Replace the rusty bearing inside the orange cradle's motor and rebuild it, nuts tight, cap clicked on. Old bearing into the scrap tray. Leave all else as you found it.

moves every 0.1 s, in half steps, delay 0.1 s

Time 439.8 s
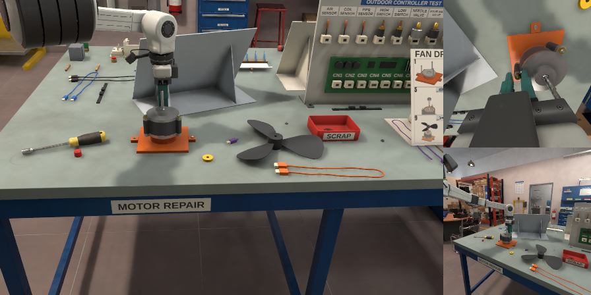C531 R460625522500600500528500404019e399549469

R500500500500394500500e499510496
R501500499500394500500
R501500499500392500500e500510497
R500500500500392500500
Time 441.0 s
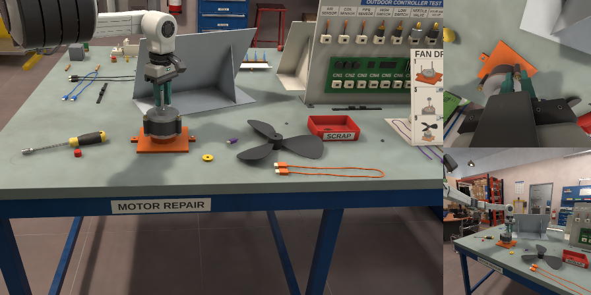C531 R460625522500600500540500592019e399558467

R501500499500476500500
hold
hold
R500500500500500500481
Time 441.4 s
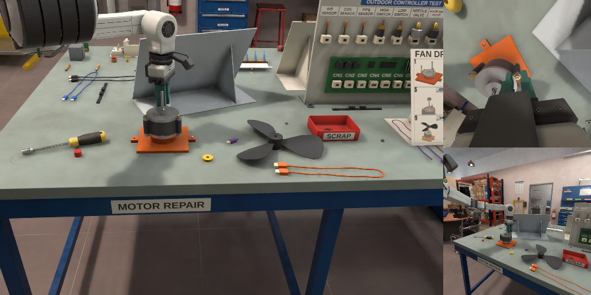C531 R460625522500600500522500598019e400558467

hold
hold
hold
hold
hold
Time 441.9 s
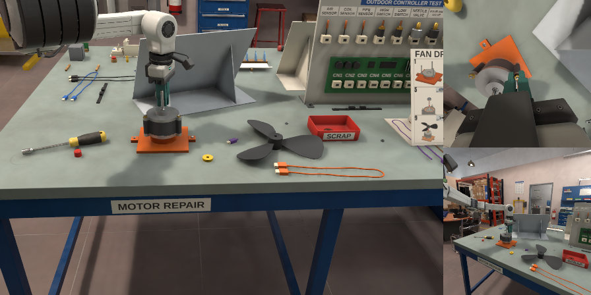C531 R460625522500600500521500598009e400558467

R500500500500506500500
R500500500500532500500
R500500500500560500500
R500500500500574500500e498486504
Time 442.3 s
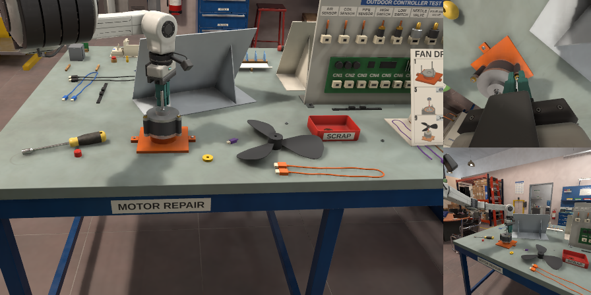C531 R460625522500600500536500593009e399558467

R500500500500574500500
R500500500500570500500
R500500500500566500500
R500500500500564500500e500490503
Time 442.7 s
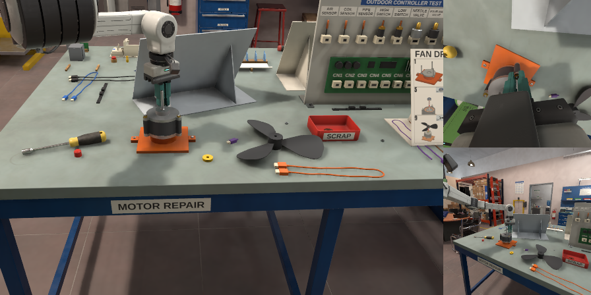C531 R460625522500600500582500558009e399555467

R500500500500564500500
R501500501500564500500
R501500501500564500500e500490503
R501500501500566500500
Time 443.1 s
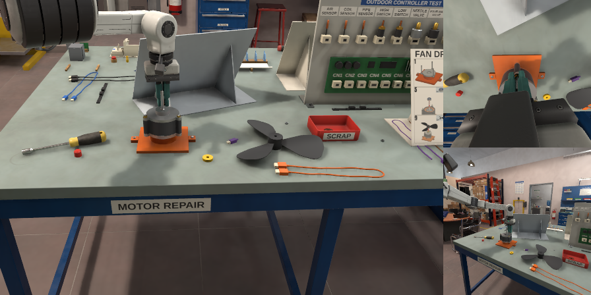C531 R460625522500600500599500516009e399553468

R500500500500562500500
R500500500500540500500
hold
hold
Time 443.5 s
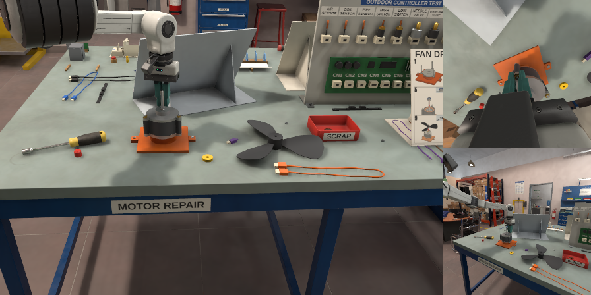C531 R460625522500600500599500487010e399553468

hold
R500500500500500500510
R500500500500500500509
hold
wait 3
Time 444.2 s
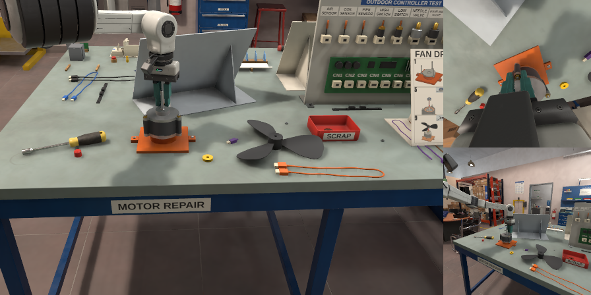C531 R460625522500600500599500487019e399553468

R501494499
R501484499
R500468500e494480503
R499456501e491472503
